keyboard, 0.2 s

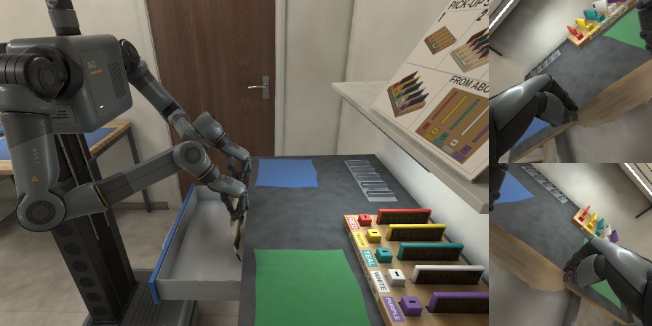R -52 484 649, 0 100 0, 100 0 -5, 0, tips 17 40 124, 24 53 125, 6 53 125, -13 47 121. L -40 483 848, -2 100 0, -100 -2 5, 0, tips 15 -36 124, 24 -49 124, 6 -50 126, -13 -48 121. Base. Camera 1379, -2 45 89, 100 5 0

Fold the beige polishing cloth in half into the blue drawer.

R> a3 f11 L> a3 f11
